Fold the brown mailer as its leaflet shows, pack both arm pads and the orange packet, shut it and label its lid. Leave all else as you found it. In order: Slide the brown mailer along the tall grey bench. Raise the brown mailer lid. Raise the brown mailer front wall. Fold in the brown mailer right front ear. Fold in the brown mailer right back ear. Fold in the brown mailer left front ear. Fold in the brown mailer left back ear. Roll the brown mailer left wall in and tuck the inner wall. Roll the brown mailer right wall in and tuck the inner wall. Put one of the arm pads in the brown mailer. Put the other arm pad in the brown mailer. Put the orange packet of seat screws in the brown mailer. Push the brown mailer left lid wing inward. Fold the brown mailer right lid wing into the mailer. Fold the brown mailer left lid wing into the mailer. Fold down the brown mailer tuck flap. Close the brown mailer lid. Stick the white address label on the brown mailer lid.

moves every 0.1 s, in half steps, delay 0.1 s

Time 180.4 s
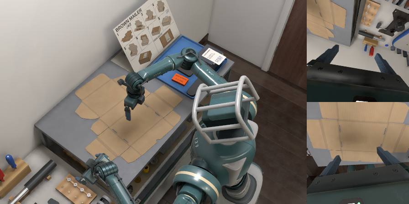C554 R484883515501600499548500588110e546838557 L436860431453573549438512422110e503818342

L459434519526526567500e514544470
L460422511518528576500e513548472
L468414505510528586500e510554475
L474412500501526591500e505556478
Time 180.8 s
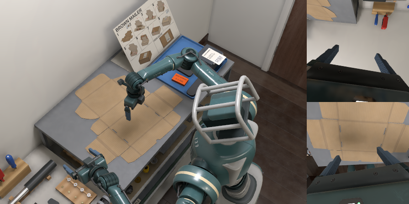C554 R484883515500600499548501588110e546838557 L427846434437535569424487436110e506826336

L487418497493524595500e501556483
L497426500485522598500
L511436506480520597500
L524446515478518598500
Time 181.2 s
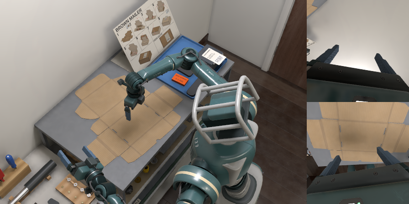C554 R484883515500600499548501588110e546838557 L426830434439497579441435452110e507837333

L537460525475520601500
L549476535474522602500
L558494542472522601500
L566510548471524600500
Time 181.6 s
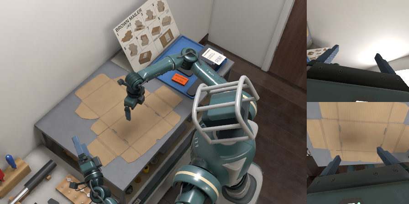C554 R484883515500600499548500588110e546838557 L434823440463476590497404473110e503846333

Re501500498 L572526553469526601500e466536524
Re500502500 L572544553468528600500e464522525
L577558554467532604500e460512527
L569576551465534600500e460510530
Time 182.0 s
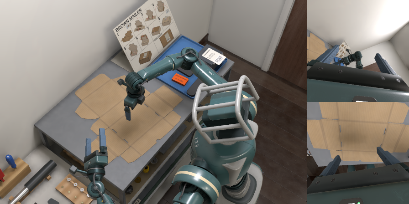C554 R484883515500600499548500588110e546838557 L449830450498483599560421487110e496854338

L558584542466534593500e462504531
L549590532464536589500e464500532
L536594522464536586500e465494534
L522598510462538585500e466486532
